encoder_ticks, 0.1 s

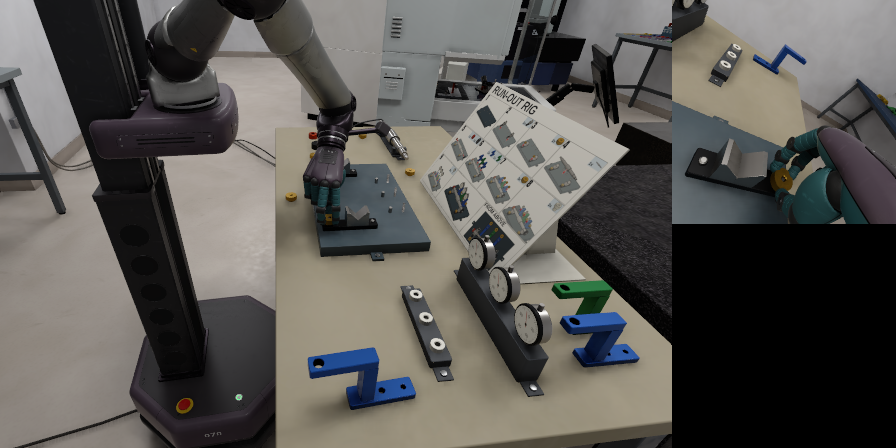R joints 61 66 54 123 81 -94 -14, 325 -239 910, -5 -14 -99, -33 -93 15, 14, tips 10 38 121, 28 65 125, 3 69 125, -9 41 58, -20 34 61. Torso joints 771. Base. Camera 198 -904 1331, 17 82 -55, 98 -18 4
2744,2804,2663,3444,2965,984,1894,14,10,38,121,28,65,125,3,69,125,-9,41,58,-20,34,61,771,0,0,2048

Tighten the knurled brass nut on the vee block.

2739,2812,2672,3416,3006,971,1919,0,20,67,105,21,42,116,5,46,114,-10,41,57,-19,34,61,771,0,0,2048
